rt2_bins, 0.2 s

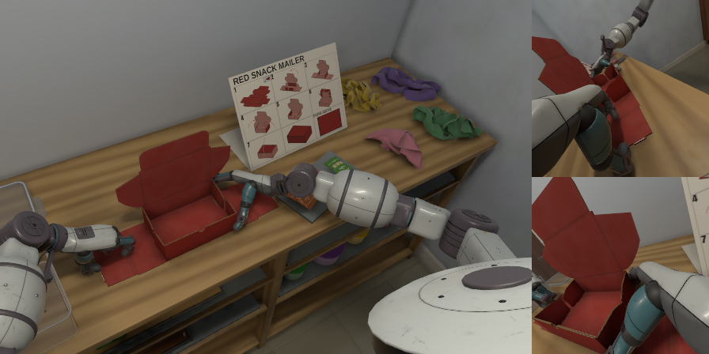R 787 -74 25, -8 81 -57, 100 9 0, 119, tips 20 -26 145, 30 138 147, 7 137 149. L 771 245 12, 1 -17 -99, -2 99 -17, 36, tips 23 -19 139, 23 -96 140, 9 -55 93. Base. Camera 115 306 1034, 52 -41 -75, -53 -84 10

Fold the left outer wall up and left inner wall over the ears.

0 128 128 128 128 128 128 0 128 128 128 128 128 128 128 128 128 127 129 137 123 128 128 184 128 127 128 128 128 128 128 128 128 128 128 128
